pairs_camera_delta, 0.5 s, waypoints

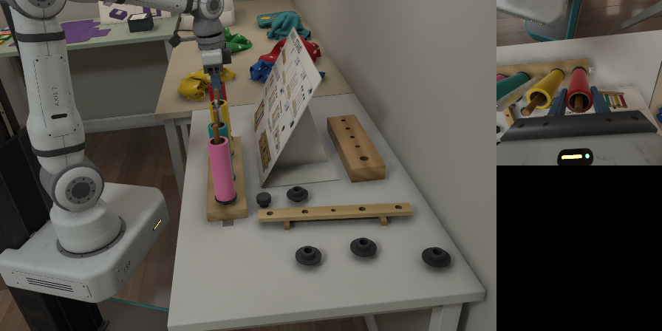R -78 -189 1165, 10 85 52, -5 -52 85, 44. Camera 623, -9 -85 -53

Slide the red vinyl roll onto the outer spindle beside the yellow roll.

position x=+2 y=+16 z=+10 grip=-5
